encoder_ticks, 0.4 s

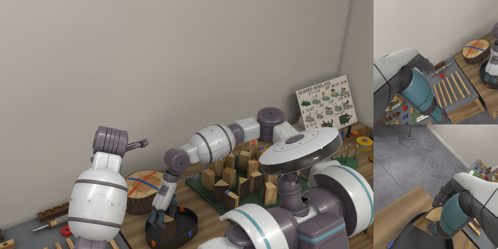R joints 119 14 -97 103 107 -54 -27, 527 233 152, 2 -7 -100, -35 93 -7, 38, tips 22 29 153, 30 86 155, 5 89 155. L joints 107 94 -30 122 100 -101 31, 434 477 515, 0 0 -100, -100 0 0, 119, tips 21 14 152, 30 -130 154, 6 -130 154. Torso joints 458. Base. Camera -607 812 1368, 73 -44 -52, -52 -85 -1
3404,2205,949,3221,3267,1438,1736,38,22,29,153,30,86,155,5,89,155,3266,3113,1701,3439,3185,902,2401,119,21,14,152,30,-130,154,6,-130,154,458,0,0,2048

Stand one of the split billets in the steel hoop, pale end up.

3379,2201,922,3223,3234,1467,1738,23,22,45,150,30,78,152,6,80,152,3266,3112,1702,3439,3185,901,2401,119,21,14,152,30,-130,154,6,-130,154,458,0,0,2048
